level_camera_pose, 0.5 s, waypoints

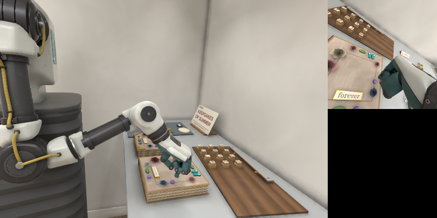R 58 324 485, 0 100 0, 100 0 -3, 0, tips 21 44 80, 18 48 125, 6 43 74, -10 40 66, -22 39 60. Base. Camera 398, 1 23 97, 100 -5 0
R515581371500600500600500497000t500500500i500500500m500500500r500500500l500500500 B500500500

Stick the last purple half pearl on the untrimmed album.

R512582372500600500600500497000t499500500
